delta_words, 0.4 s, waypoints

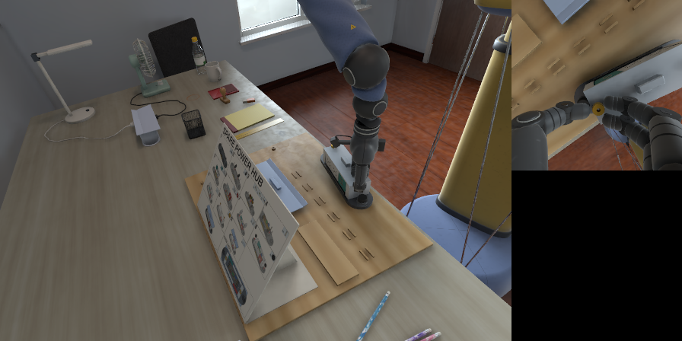R 221 626 638, 1 100 5, 29 -5 95, 18, tips 0 -21 158, 15 19 160, -15 20 160. Camera 707, -9 65 76, 99 13 0

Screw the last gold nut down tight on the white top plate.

R right 2 ccw 49 close 1t500500500i500500500m500500500
